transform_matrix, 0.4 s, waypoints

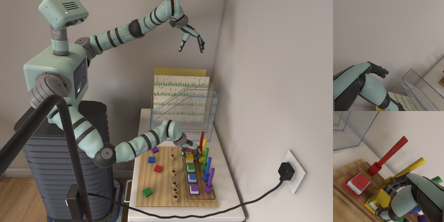R 616 -201 54, 5 0 -100, 100 -4 5, 37, tips 12 14 104, 21 64 106, 6 63 105. L 601 36 489, 0 0 -100, -100 0 0, 81, tips 13 10 103, 18 -89 104, 3 -90 105. Camera 444 -965 799, 5 84 -54, 100 -3 5
right matrix: 0.043 0.998 0.047 0.616 0.999 -0.043 0.004 -0.201 0.006 0.047 -0.999 0.054; gripper: 0.037; thumb: 0.012 0.014 0.104; index: 0.021 0.064 0.106; middle: 0.006 0.063 0.105
left matrix: 0.000 -1.000 0.000 0.601 -1.000 0.000 0.001 0.036 -0.001 0.000 -1.000 0.489; gripper: 0.081; thumb: 0.013 0.010 0.103; index: 0.018 -0.089 0.104; middle: 0.003 -0.090 0.105

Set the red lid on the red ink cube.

right matrix: 0.052 0.998 0.046 0.609 0.999 -0.052 0.004 -0.203 0.006 0.046 -0.999 0.066; gripper: 0.039; thumb: 0.012 0.013 0.104; index: 0.020 0.066 0.105; middle: 0.006 0.066 0.105
left matrix: 0.000 -1.000 0.000 0.601 -1.000 0.000 0.002 0.036 -0.002 0.000 -1.000 0.489
